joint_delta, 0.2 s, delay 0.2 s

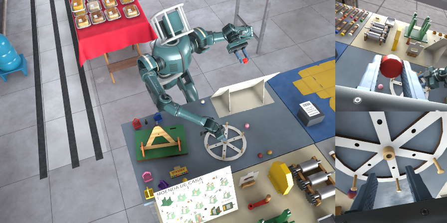R joints 89 15 -107 48 -57 58 129, 637 -54 92, 12 45 -89, -96 27 1, 46. L joints 99 55 -52 122 -115 88 51, 486 205 479, 89 -16 -42, -18 -98 0, 32. Torso joints 335. Base. Camera 1308 -770 1631, -54 28 -79, 56 82 -9

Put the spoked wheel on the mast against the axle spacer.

R455470499452494475473500 L500500500500500500500468 B500500500
